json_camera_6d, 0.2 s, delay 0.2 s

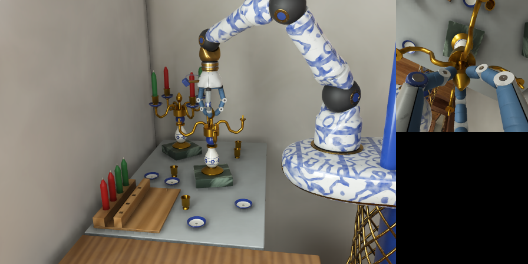R 45 -70 1302, 2 96 29, 18 -29 94, 20, tips 0 -18 146, 15 6 145, -19 8 146. Base. Camera 1395, -3 -95 -30
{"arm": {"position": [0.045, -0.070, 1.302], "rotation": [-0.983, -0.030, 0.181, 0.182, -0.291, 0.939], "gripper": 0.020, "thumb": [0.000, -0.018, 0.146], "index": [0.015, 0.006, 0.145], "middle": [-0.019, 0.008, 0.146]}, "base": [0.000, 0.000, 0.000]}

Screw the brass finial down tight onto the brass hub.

{"arm": {"position": [0.046, -0.070, 1.306], "rotation": [-0.440, -0.259, 0.860, 0.898, -0.155, 0.413], "gripper": 0.005, "thumb": [0.001, -0.005, 0.140], "index": [-0.001, 0.003, 0.138], "middle": [-0.004, 0.000, 0.139]}, "base": [0.000, 0.000, 0.000]}
